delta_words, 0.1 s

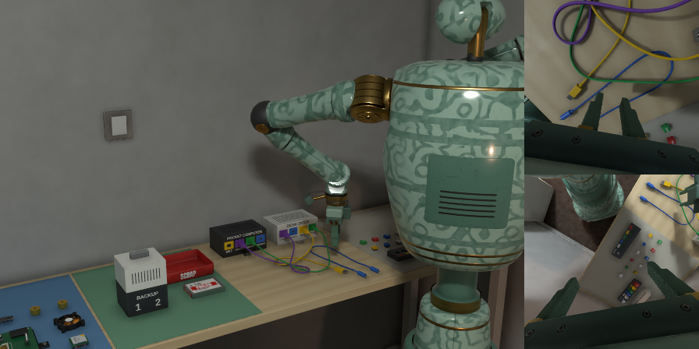R 532 447 1806, 0 100 0, -96 0 27, 110. L 218 740 1791, 1 100 1, 23 -1 97, 28. Base. Camera 812, 0 28 96, 100 1 0

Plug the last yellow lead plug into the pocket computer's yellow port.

R right 0 L right 24 down 4 near 20 cw 20 B500500500
